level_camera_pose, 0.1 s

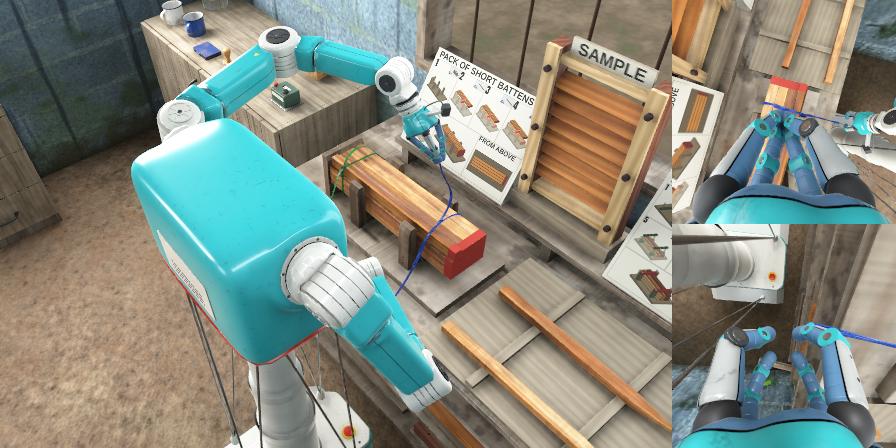R 2 1274 889, -1 100 4, 100 1 -4, 30, tips 0 -22 123, 21 0 123, 0 22 123, -22 0 123. L 184 910 1106, 45 83 -32, 5 -39 -92, 0, tips 0 5 125, 7 0 127, 0 -5 127, -6 0 128. Base. Camera 2093, -4 71 70, 100 6 0
R501819472499600504600501496030t500500500i500500500m500500500r500500500 L546727527545583468505461408000t500500500i500500500m500500500r500500500 B500500500

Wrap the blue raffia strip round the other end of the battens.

R504811467496600507600504508030i500500501 L538732524550579464504457410000t500481488i472500482m500529483r531500482
